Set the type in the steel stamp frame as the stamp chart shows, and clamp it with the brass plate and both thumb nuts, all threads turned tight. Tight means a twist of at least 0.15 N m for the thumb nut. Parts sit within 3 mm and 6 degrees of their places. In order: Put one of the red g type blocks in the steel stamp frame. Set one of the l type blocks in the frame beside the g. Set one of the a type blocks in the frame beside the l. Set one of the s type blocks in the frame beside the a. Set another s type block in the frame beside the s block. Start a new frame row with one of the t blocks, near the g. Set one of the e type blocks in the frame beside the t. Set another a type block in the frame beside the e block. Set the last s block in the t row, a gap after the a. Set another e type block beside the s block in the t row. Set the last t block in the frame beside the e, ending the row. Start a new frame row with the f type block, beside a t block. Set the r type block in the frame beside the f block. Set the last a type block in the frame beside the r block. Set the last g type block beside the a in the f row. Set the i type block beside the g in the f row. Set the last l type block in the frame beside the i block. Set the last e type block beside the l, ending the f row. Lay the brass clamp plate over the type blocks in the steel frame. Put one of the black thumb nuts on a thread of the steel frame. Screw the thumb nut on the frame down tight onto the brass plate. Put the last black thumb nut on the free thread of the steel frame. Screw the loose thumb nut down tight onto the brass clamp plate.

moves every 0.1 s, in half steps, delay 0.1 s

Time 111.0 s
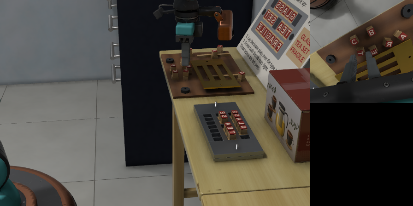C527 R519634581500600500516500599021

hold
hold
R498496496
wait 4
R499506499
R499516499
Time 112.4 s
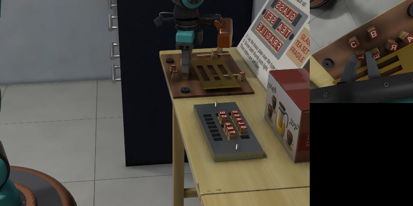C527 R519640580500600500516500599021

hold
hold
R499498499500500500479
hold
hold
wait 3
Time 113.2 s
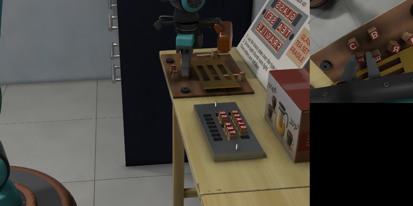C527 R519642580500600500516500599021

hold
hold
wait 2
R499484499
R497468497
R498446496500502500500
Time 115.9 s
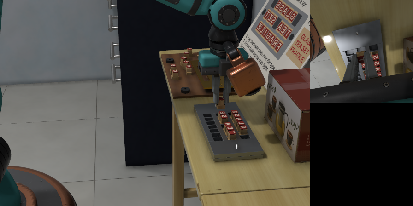C527 R538634518500600500599500513014

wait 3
R499498501
hold
hold
R499506501493500493500
R499514501485500486500
R499522501481500482500
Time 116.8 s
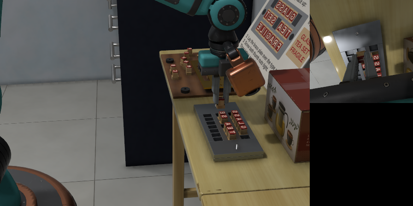C527 R538634518500600499599500512014

R497522500483500481500
R497518500488500486500
R497512500
R496508502
R496504502
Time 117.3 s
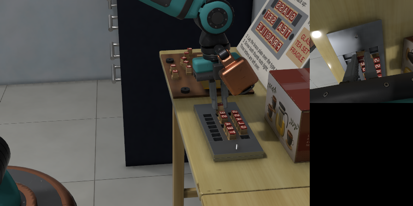C527 R537638519511599489599491513014

R496504502503500503500
R497506500509500508500
R500510500517500517500
R501514499522500521500
R501512499519500518500
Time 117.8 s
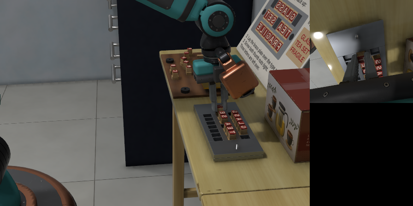C527 R537640518507599492599494513014

hold
hold
hold
hold
R499500501500500500510
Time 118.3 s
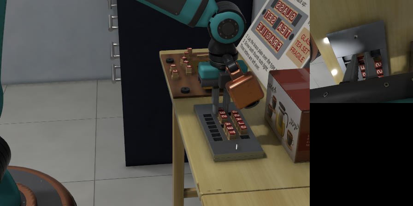C527 R538642518500600500599500512014

R499500501500500500507
hold
R497496500
R497494500
R497484500
R499468501
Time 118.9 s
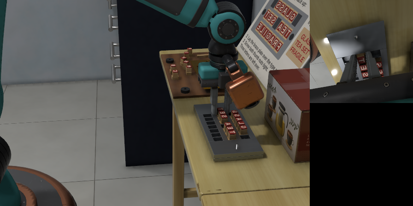C527 R538642518500600500599500512021

R499448513
R501436531500498500500
R502438568500496500500
R504450603500496500503
R508462634500494500500
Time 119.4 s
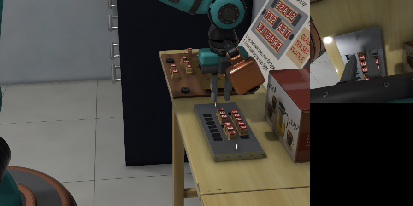C527 R538633523500600500599500513021

R508472651500494500500
R509478660500494500500
R507482664501494499500
R507484664501494499500
R507488664503494500500
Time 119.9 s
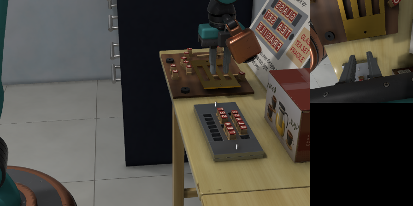C527 R540627552500600499599500517024

R507490664501494501500
R507492664501494501500
R507496664501494499500
R507498664501494499500
R509502662501494499500
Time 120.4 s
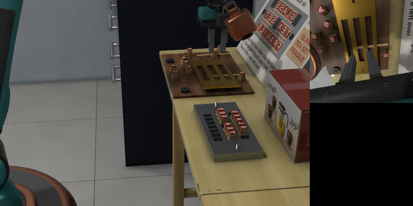C527 R542625585500600499598501521024

R508508657503494500500
R508520637503494500500
R504530612
R503538572
R501538540
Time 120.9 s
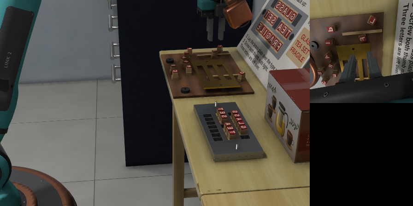C527 R543628615500600499597500525024

R499528516
hold
hold
R499498499500498500500
hold
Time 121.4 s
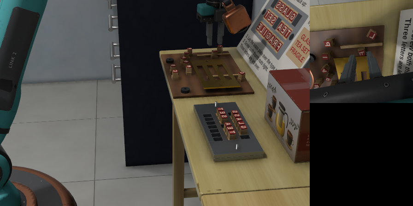C527 R544634620500600500597500525024

hold
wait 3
R498496496
hold
hold
hold
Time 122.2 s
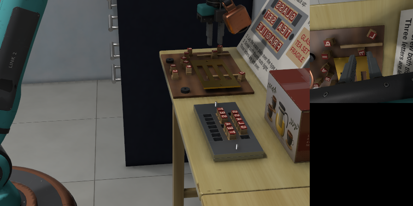C527 R544634620500600500597500526024

hold
R500504497500502500500
R500514497
R500526497
R499536499500502500500
R499536499
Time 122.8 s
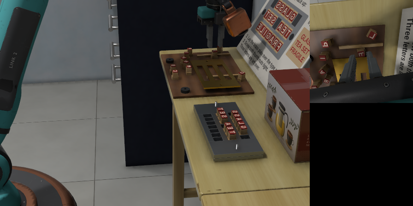C527 R544637620500600500597500525024

R499530499
R499518499
hold
hold
R499498499500500500476
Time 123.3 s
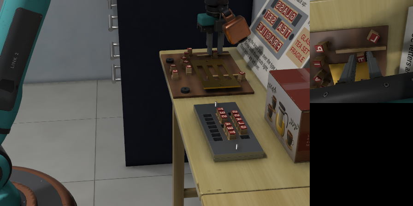C527 R544642620500600500597500525024

hold
hold
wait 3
R499482499
R499466499
R498442493501498499500
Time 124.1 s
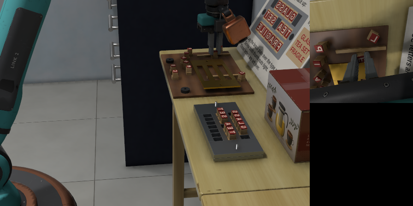C527 R544642620499600500597501525014

R497430483501492499500
R495432456500474500500
R492442427500452500500
R490458391500428500500
R487470366500412500500
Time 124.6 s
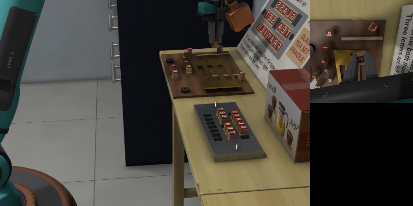C527 R544630615500600500593500536014

R485478350500402500500
R485482345500398500500
R484486342500396500500
R486488341499396499500
R486490341499396499500
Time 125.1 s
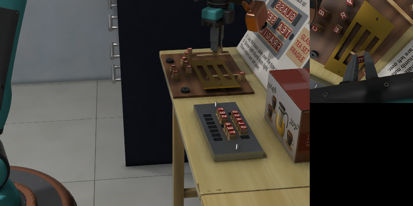C527 R541626586499600500552500586014

R486490341499396499500
R484492342500396500500
R484494342500396500500
R483496341500394500500
R486496341500394500500
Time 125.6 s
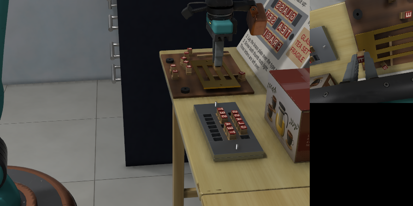C527 R539625554500600500481500598014

R486498341500394500500
R486500341499396499500
R484504342497396500500
R484504342497396500500
R486506343499396501500
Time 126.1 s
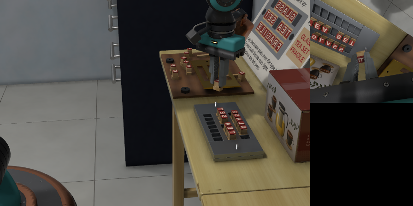C527 R536625522500600501420500560014

R487510348499400501500
R488520367500412500500
R490530394499428499500
R494538431497452500500
R496540463497474500500
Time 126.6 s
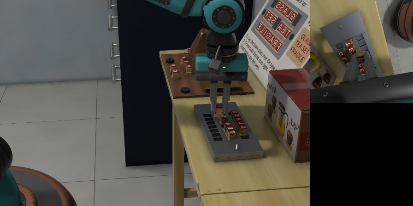C527 R534628494500600501400500499014

R498528484
R498514496500496500500
hold
hold
R499498501
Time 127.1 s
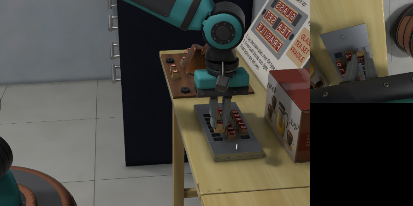C527 R533634489500600500401500487014

hold
hold
R499498501
R499498504
hold
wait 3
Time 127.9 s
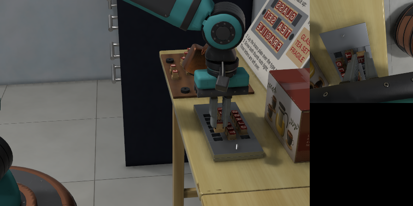C527 R533634489500600500401500487014

R499506499508500494500
R499514499519500488500
R497522497524500487500
R497522497524500487500
R497520500
R497514500508500494500
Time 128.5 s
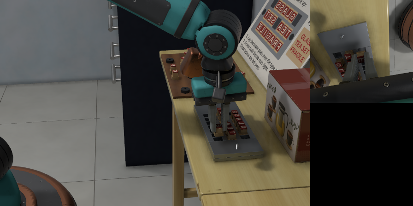C527 R533637489506599511401507487014

R496508499
R494504497
R497502497496500502500
R500506500489500506500
R500510503481500512500
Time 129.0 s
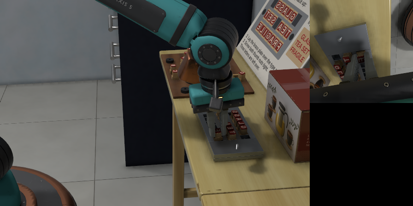C527 R533639488508599514401510488014

R502514504473500513500
R502510504478500512500
hold
hold
R499498501
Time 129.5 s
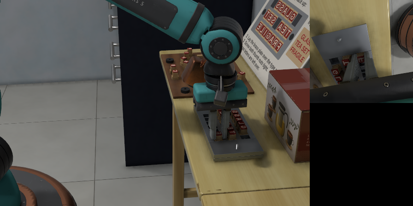C527 R533641489501600500401501487014

hold
hold
R499498501500500500510
R499498501500500500507
hold
hold
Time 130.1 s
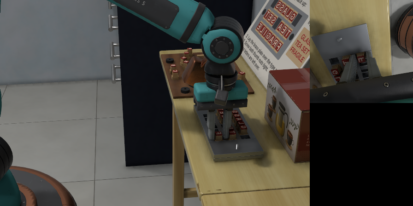C527 R533642489500600500401500487021

R497490500
R497476500
R496456510500502500500
R495438526500504500500
R492436558500510500500
R486444597500516500500
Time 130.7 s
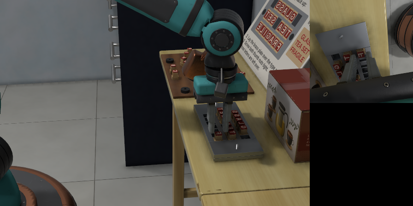C527 R533636490500600500401500488021

R482458632500522500503
R479468656500526500500
R478476666500526500500
R476480670501528499500
R475484672501528499500
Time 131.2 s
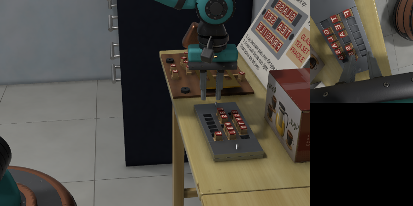C527 R530628515500600499400500502024

R475488672503528500500
R476490673503528500500
R476492673503528500500
R476494673501528501500
R475498672501528501500
